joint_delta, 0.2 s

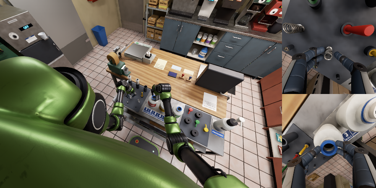R joints -35 19 84 14 -68 162, 521 127 161, -6 1 -100, -60 -80 3, 36, tips 0 -28 145, 12 24 146, -12 25 146. L joints 28 5 84 37 -85 93, 475 368 38, -3 5 -100, 56 -83 -5, 25, tips 0 22 145, 12 -20 147, -12 -20 146. Torso joints 832. Base. Camera 93 34 933, 44 24 -86, 48 -88 0

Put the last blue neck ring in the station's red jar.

R487495506469506506485t500515496i500486495m500486496 L500500500500500500499t500501500i500500500m500500500 B500500500
